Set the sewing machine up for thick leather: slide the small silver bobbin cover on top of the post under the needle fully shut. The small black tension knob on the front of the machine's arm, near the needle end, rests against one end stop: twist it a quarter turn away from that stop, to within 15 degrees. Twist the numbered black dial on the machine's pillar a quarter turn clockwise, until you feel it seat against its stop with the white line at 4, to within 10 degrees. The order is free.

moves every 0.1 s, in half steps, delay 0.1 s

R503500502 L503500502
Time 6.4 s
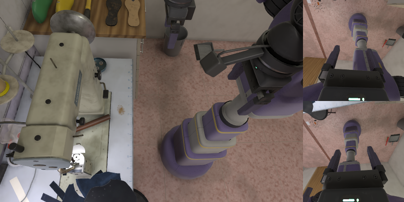C563 R520588342500600500495500600068e548553389 L550575292500600500495500600068e576539244

hold
R504506500e496512495 L502506501e492514502
R503514499e496524495 L502514501e488526500
R502520501e493532496 L503520499e486534500
R503526502e495536497 L504524500e487538499
R503532502e495540497 L503532502e487544501
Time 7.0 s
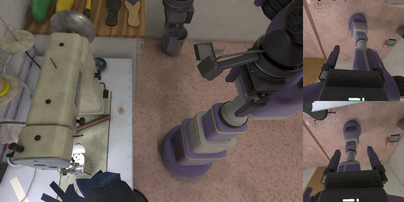C563 R520591342500600500495500600068e547558389 L550579292500600500495500600068e575544243

R503538502e495548497 L503538502e487550501
R503544502e493552496 L503544502e486554500
R502548501e494552499 L502550501e487556499
R503548499e494552499 L502548501e488554500
R504544500e494552499 L503544502e488552500
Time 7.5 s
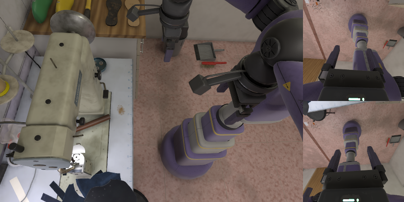C563 R520603342500600500495500600068e546571390 L550591292500600500495500600068e572557243

R503540502e494546499 L504540500e490548501
R503538502e495544497 L504538500e490546501
R503536502e495542497 L503536502e490544501
R502534501e495540497 L502534501e491542504
R502536501e495544497 L502536501e492544502
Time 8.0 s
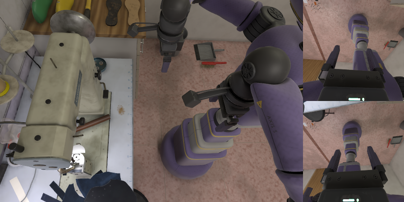C563 R520615342500600500495500600068e545584390 L550602292500600500495500600068e570571242

R503540502e493548496 L502540501e490548501
R503542502e494548499 L503542502e490548501
R503540499e494546499 L503540502e490548501
R503542499e492546497 L503540502e490548501
R503540502e494546499 L502540501e490546501
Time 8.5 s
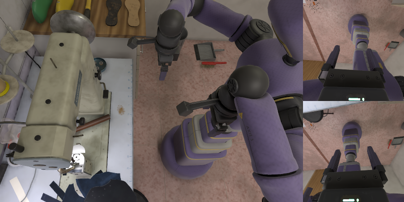C563 R520626342500600500495500600068e544596390 L550614292500600500495500600068e568583242

R503538502e494544499 L502538501e490546501
R503540502e492546497 L503540502e490548501
R503544502e492550497 L504544500e488550500
R502538501e492544497 L503538499e490544501
R503534499e493540496 L502534501e492540502
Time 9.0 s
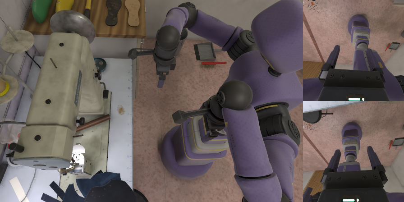C563 R520638342500600500495500600068e542609390 L550625292500600500495500600068e566596242

R504536500e492542497 L503534502e489542503
R503536502e494542499 L503536502e490542501
R502536501e492542497 L502536501e490542501
R502536501e492542497 L502536501e490542501
R502534501e492540497 L502536501e490542501
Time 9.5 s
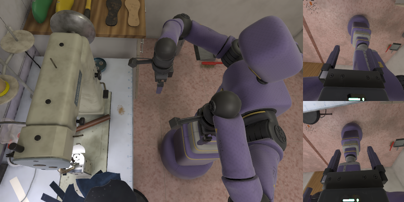C563 R520649342500600500495500600068e541620390 L550636292500600500495500600068e564608242

R503534502e492540497 L503534502e490542501
R504536500e492544497 L503536502e490544501
R503542499e492548497 L502540501e488548500
R502538501e492546497 L503538499e488546500
R502532501e492540497 L503532499e490540501
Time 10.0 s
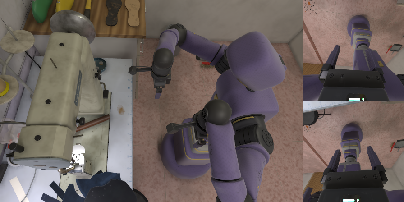C563 R520660342500600500495500600068e539632391 L550646292500600500495500600068e562619242

R504534500e492540497 L503534502e490540501
R504536500e492542497 L503536502e489542503
R502538501e491546499 L503538502e487546501
R502540501e489548498 L502538501e487548501
R503540502e489550498 L502540501e487548501
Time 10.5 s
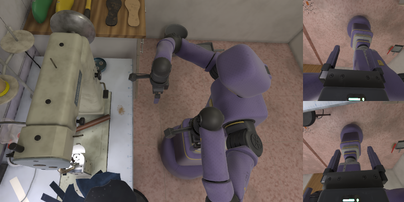C563 R520670342500600500495500600068e537644391 L550657292500600500495500600068e560631241

R503538502e489550498 L503540502e487548501
R504534500e489546495 L504534500e486546503
R503528499e489540495 L503528499e486542503
R502520501e493530496 L503522502e489532503
R503514502e497520498 L503514502e489524503
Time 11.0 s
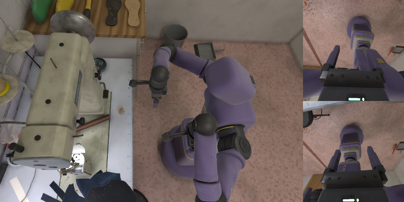C563 R520680342500600500495500600068e534656390 L550667292500600500495500600068e557643242

R504508500e497514498 L504508500
Re498508499
L502500501
hold
hold
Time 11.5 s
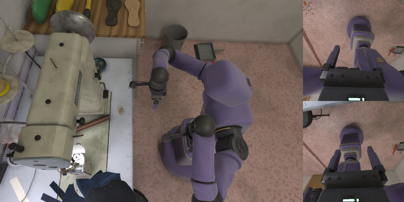C563 R520682342500600500495500600068e534659390 L550669292500600500495500600068e556645242

hold
R499498502500500504492 L492500502500500504460
R493494503501500510500e504488505 L480498502499500509460e500498500
R485488505501500517500e508476510 L461498502498500518460e507488500
R478482505498498525500e510472514 L441498503500500526460e507488500
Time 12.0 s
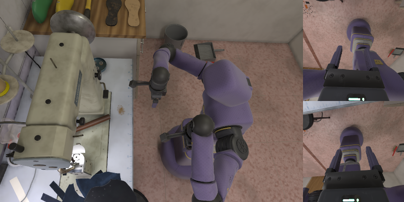C563 R519681342495600501495499600060e534658391 L546669292495600500495500600048e556645242

R471478505499498532500e514468516 L425496503499500532460e504490500
R468474506499498535500e518462516 L415496503497500538500e500492504
R467474508499498535500e520464517 L412494504499500539500e491502506
R465474507500498538500e515476514 L411494503499500539500e487510506
R466472505500498538500e510490511 L412494501496500540500
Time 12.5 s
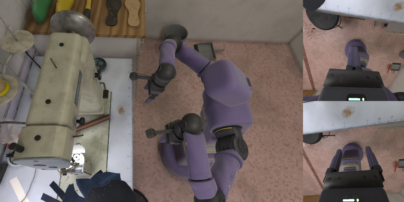C563 R510675344464593500494498600060e539648395 L524668293464593499495500600000e557642243

R468472506498498537500e508496510 L412492501498500541500
R467472508498500537500 L412492504499500539500
R468472506500500538500 L414492505499500539500
R468470506500498538500 L413492502498502541500
R468470506501498536500 L413492502498502541500
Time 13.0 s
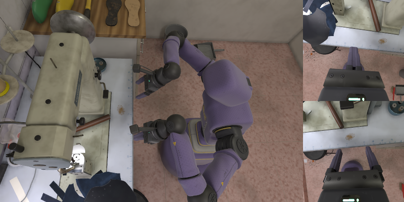C563 R500667345433574499494496600060e542646399 L499667293433574497495500600000e552645245

R470470507501498536500 L415490503499500539500
R470470507498498537500 L415490503497500538500
R471470505498498537500 L418490503497500538500
R471470505500498538500 L421494502499500535500
R471468505500498538500 L425500503499500528500
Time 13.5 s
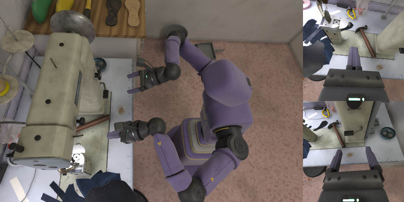C563 R490659347412547497494494600060e543647402 L474664294411546495495500600000e547651249

R471468505500498538500 L431506501499500521500
R472470506500500538500 L437512498500502512500
R473468505499500535500 L443516497501502506500e477514533
R469470504499498532500 L448518496e478508536
R466476505501498529500 L456516498
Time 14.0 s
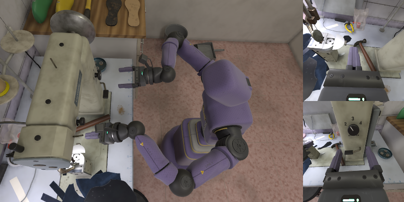C563 R482650348401514496495492600060e543651403 L455667294406535496495500600000e541657256

R461482502501500522500e491508492 L468512499
R454488497499500513500e493478484 L479508499
R453492496e493466477 L489504498
R456496498e492476479
R467498500e491486480
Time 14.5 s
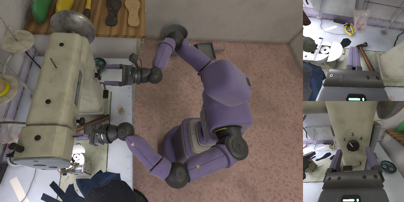C563 R470647348400500496496492600060e542649401 L448670293406534496496500600000e538658262

R479498499e492494486 L504500500
R491498499e493498489
R498498499
hold
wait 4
R504498500 L507498500
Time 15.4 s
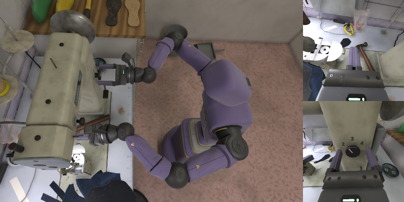C563 R464647348400500496496492600060e541646398 L448670293406534496496500600000e538658262

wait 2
L503498499
hold
L504498498
L504498493
L504498486
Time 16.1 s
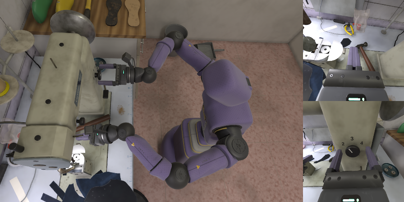C563 R464647348400500496496492600060e541646398 L448670293406534496496500600000e538658261

L504500479
L503500476499498502500
L505500477
L503500476
L502500478
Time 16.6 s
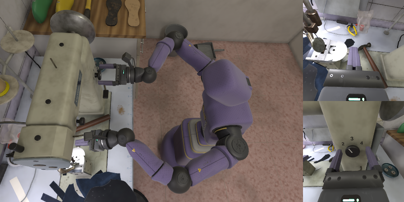C563 R464647349400500496496492600060e541646398 L448670288406534495495500600000e540659258

L503500481
L503498483
L506498487
L504498490
L504498490
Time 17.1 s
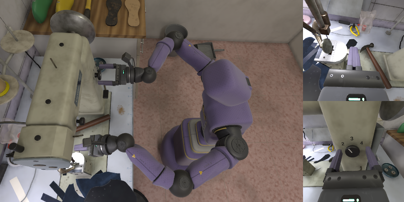C563 R464647349400500496496492600060e541646398 L448670284406534496495500600000e541659255

hold
hold
R498500496502498501494 L508498495
R493500496e496494491 L513496501
R497500498500500500494 L532490509502498501500
R503498499500500500494 L549482516504498505500
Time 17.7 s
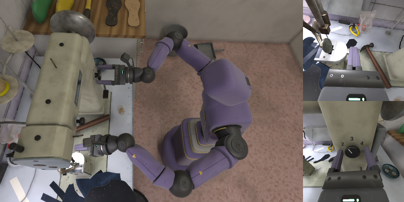C563 R463647348400500495495491599054e541645398 L449670284406534495495500600000e541659255

R504498500500500500494 L562474522505500508500
R502500501500500500494 L571464523507500511540e521488473
R502498501500500500494 L567444518510498514540e516484482
R504498500497500501494 L557426515511498516540e512482489
R503500499482500498494 L545410512513498517537e508478495
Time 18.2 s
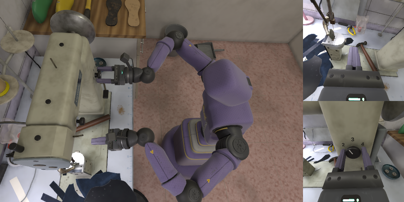C563 R463647348400500495495491599040e541645398 L464663288404527496494495600000e547657247

R503500502463500498494e496502495 L536396511512498519500e505470503
R503500502444500498500e498498496 L531392510512498519500e504466509
R503500502429500496494e498502496 L528394508513498520500e500468512
R503500502421500495500e496504495 L520404506512496519500e498470515
R503500502416500495500e496502495 L510418506509498515500
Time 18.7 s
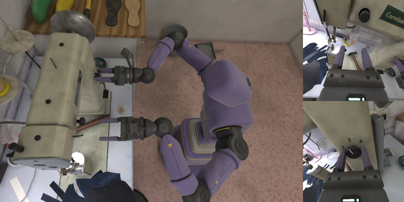C563 R463647348400499495495531595038e541645397 L475634291400509496494481598042e549648247

R503500502413500495500e496502495 L492440505507498511500
R503498502416500495500e498500496 L474462500505498508500
R504498500421500495500e496502495 L462480500
R504498500427500496500e496502495 L459494498
R504498500437500496500e496502495 L466500498
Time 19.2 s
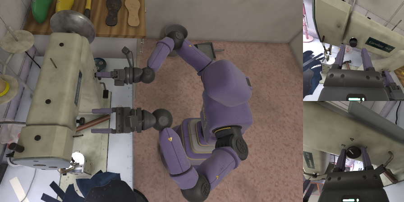C563 R463647348400500495497590543038e541645398 L470620292400501494494474596042e547643253

R503498499447500498500e496502495 L478500498
R503498499459500498500 L490498501
R503498499471500498500e496502495
L501500498
R504498500491500499500
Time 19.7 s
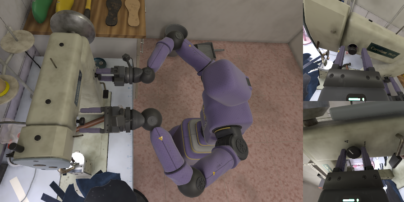C563 R463647348400500495500600500038e541645398 L464619291400500494495474597042e545643256

hold
hold
R504498500497500501522 L503500499502502501460
R507498500 L498500499502502501460
L498500499500500500460
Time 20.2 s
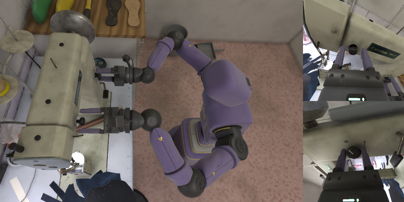C563 R463647348400500495500600498038e541645398 L464620291400500495495474596042e545644255

L503498499500500500468
R511498502
R518498502
R531498500
R544498502 L504498500496500500500
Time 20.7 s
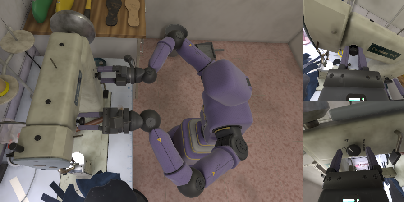C563 R465647348400500495500600497060e542645399 L463620291400500495495474596022e545644256

R557498503 L504498500478500501500
R563498504 L504498500456500498500
R559498504 L504498500431500497500
R550500503 L504498500411500496500
R538500500 L504498500402500495500e512474503
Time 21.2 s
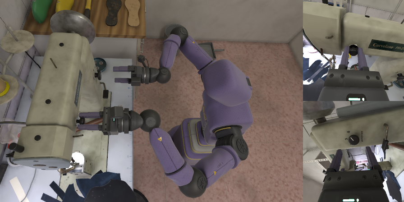C563 R480647349400500495500600497060e547645404 L463620291400500495495505600022e546642255

R525498502 L503498499397500494500
R512498500 L503498499394500495500
L504498498401500497500e512474507
R503498499e499494494 L504498498417500497500
L504498498436498497500
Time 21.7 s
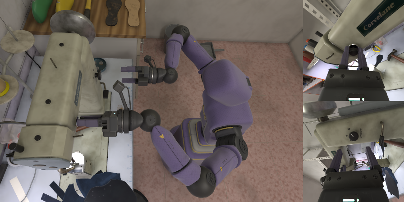C563 R485647349400500495500600497060e548645406 L463620291400500496498584553022e550635256

L504498498463498498500
hold
L504496498497500501500
hold
hold
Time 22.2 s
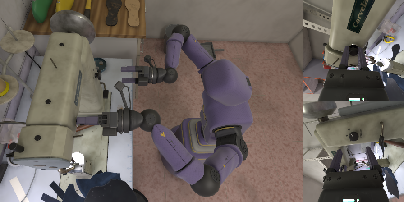C563 R485647349400500495500600497060e548643406 L463620291400500495499597526022e551632256

hold
hold
hold
R504498498
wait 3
L507496497499500502521
hold
R504498498
L507500500
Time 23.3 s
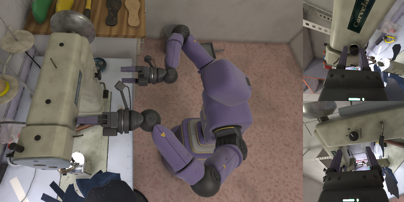C563 R485647349400500495500600497060e548643405 L463620291400500495499597525029e552632256

L509502501
L516502501
L531500500
L546498503
L557496503
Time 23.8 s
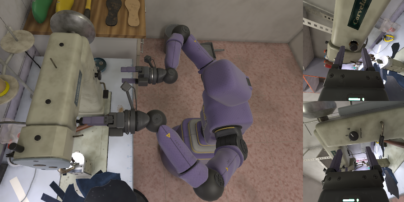C563 R485647349400500495500600497060e548643405 L468620291400500495498597525043e553632254

L564498503
L562500503
L552500504
L537498502
L523498500
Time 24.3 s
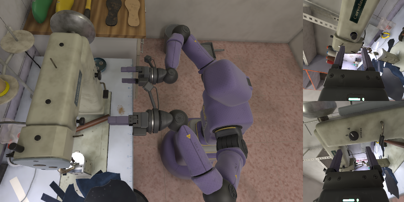C563 R485647349400500495500600497060e548643405 L484620292400499495498597525043e560631248

L513498501e503494502
hold
hold
hold
hold
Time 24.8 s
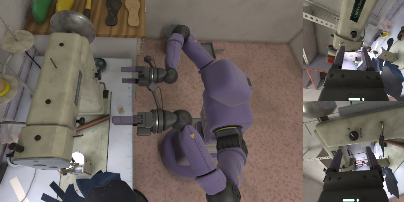C563 R485647349400500495500600497060e548643405 L486620292400500495498597525043e562630247

hold
hold
hold
hold
hold
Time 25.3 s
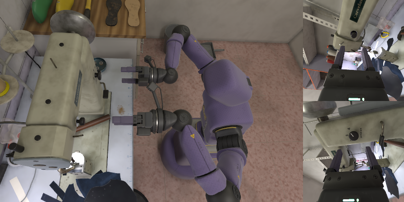C563 R485647349400500495500600497060e548643405 L486620292400500495498597525043e562630247

done
